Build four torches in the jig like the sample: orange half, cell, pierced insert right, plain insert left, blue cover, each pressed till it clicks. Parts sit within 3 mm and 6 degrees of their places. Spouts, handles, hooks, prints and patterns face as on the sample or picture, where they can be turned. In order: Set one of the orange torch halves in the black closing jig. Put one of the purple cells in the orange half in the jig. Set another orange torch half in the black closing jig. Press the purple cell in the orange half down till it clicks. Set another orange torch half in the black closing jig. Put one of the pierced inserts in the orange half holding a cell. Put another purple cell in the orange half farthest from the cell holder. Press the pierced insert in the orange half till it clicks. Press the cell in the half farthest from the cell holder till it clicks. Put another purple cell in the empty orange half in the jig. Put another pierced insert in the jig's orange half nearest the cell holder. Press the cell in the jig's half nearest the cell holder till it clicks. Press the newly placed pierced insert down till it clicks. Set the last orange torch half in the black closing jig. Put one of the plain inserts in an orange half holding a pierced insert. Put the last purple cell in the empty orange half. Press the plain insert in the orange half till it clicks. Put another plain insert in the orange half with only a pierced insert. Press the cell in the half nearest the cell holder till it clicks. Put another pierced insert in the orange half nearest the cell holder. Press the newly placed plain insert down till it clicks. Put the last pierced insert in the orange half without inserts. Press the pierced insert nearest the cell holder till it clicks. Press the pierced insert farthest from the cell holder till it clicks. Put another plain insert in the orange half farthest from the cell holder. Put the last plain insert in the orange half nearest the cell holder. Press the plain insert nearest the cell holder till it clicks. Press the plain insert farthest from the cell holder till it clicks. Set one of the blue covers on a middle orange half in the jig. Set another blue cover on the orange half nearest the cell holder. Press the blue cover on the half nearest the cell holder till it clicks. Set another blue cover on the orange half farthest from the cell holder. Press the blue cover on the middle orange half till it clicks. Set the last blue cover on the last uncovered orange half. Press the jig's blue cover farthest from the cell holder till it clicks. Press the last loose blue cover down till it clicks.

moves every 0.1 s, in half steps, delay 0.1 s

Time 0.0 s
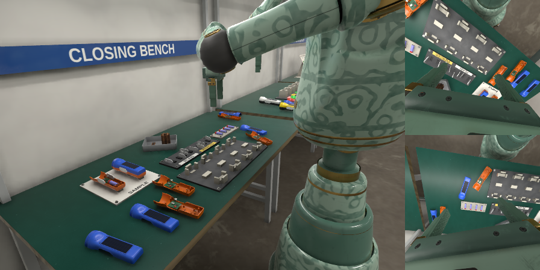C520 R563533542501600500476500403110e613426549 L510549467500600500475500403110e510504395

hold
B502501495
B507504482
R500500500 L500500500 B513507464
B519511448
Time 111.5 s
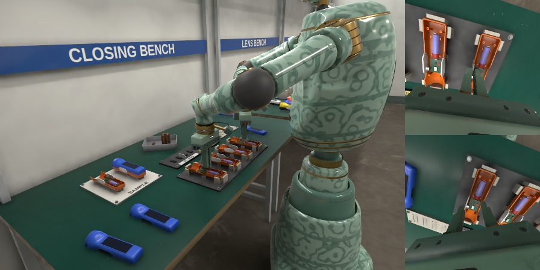C520 R541600507500599516496516401037e552534569 L497602448498600500443499418011e527524386

L501488486512452494500
L502496481517438495500
L505504481518436494500
L502508484514448495500
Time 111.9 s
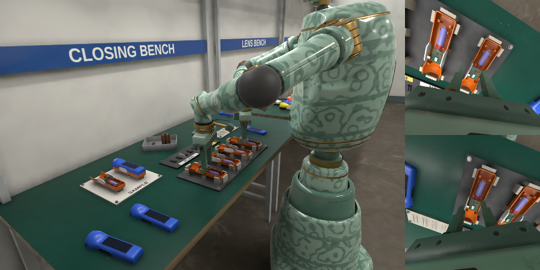C520 R541600507500599516496516401037e552534569 L498601445500600509474508404037e532523379

L501508488508466496500
L501504496504484498500
hold
hold
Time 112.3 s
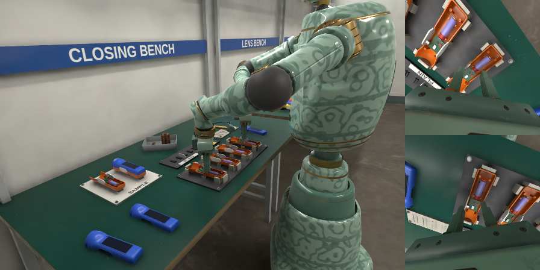C520 R541600507500599516496516401037e552534569 L498602443500599514495514401037e534523377

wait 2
L502502501
L502506501502502501500
L502508501
L500510500499500502500e496498505
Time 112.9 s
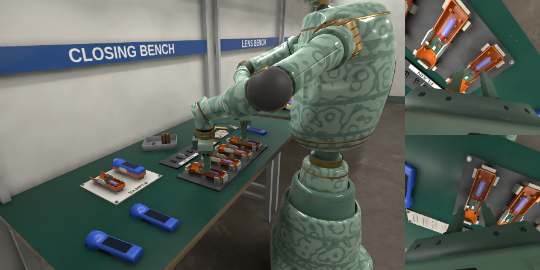C520 R541600507500599516496516401037e552534569 L498603443500599515494515401037e534524377

L500514500496500502500
L500520500
L503528500496500502500
L503530500
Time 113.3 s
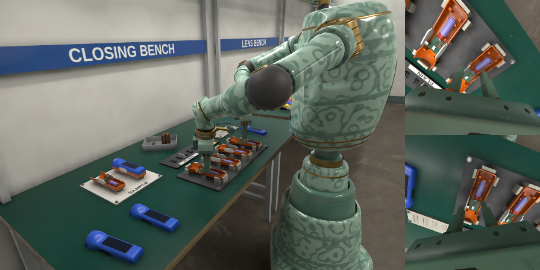C520 R541599507499599516496516401037e553533569 L498603443498599514494514401037e533523378

L501522498498500499500
L501510498501500496500
L502502497502500494500
L501494498
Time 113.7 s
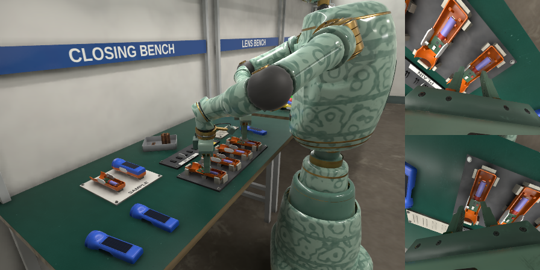C520 R541600507500599516496516401037e553534569 L498603443499599515494515401037e534523377

R500498500 L501494498
hold
hold
hold
R491492505500482497481 L499484504
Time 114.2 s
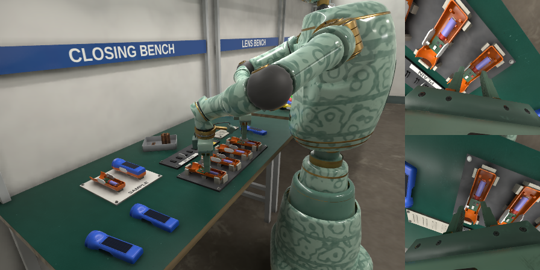C520 R541600507500599516496516401037e552533569 L498602443500599515494515401037e534523377

R479484514497458495500 L494472511500502500500
R459486526495432491500e515508527 L481474531499506502500
R447494535494414488500e519518530 L468484551496514502481
R441500540494406488500e520520526 L461492563496522502500
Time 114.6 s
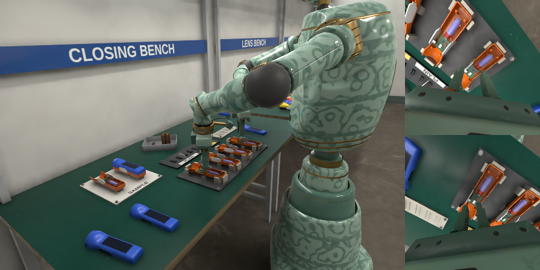C520 R535597511500599513530513406018e555535573 L495598447500599514491514401037e529522382

R438502540493402489500 L458498564493530502500
R439504539493402492500 L460500560492532504500
R442504538493402492500 L460500560493534505500
R441504540494402495500 L459502562493534505500
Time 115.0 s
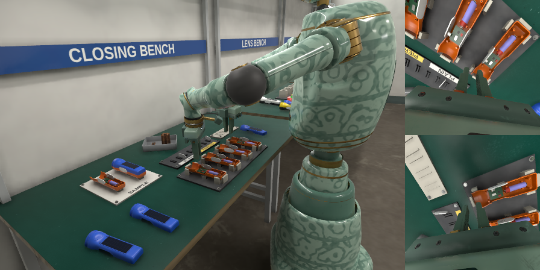C520 R522598519500600508584504446018e558538577 L487598460501600509471509405018e521524397

R439502539494400495500 L459502562492534504500
R439504539492400497500 L461502563493532502500
R439506539494402498500 L462502562493532502500
R440512537494410501500 L460510560493530502500
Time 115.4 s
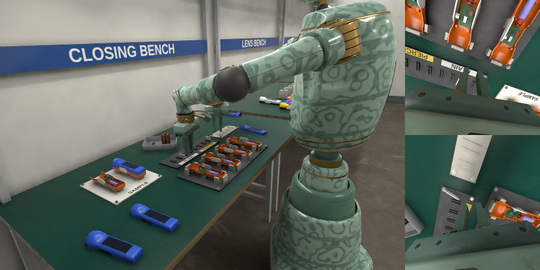C520 R509599527501600503599499514018e559539577 L478598473501600504448504414018e517526415

R447516532494420501500 L462516554493526502500
R464522523497442500500 L476520537496520502500
R483522509497464500500 L489520517499512502500
R496512499499482502500 L498514503
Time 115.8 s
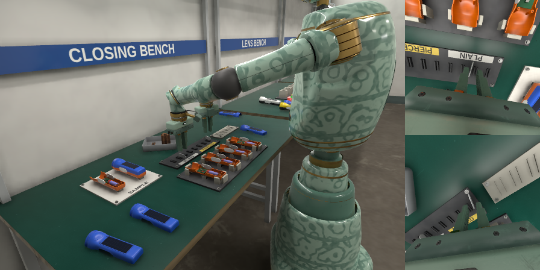C520 R500603534501600501581499559018e559541574 L472602483501600500434501425018e517528430

hold
hold
L502500501499500502500
R500500500
